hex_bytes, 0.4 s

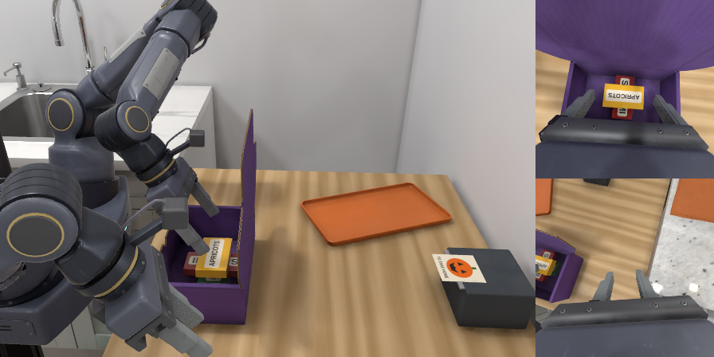R -81 415 391, 52 83 17, 30 0 -95, 40. L -106 484 699, 54 84 -3, -4 0 -100, 107. Base. Camera 596, 0 48 88, 100 0 0

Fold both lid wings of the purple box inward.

800800800800800800A2982B7FE79A80080080006D800800800
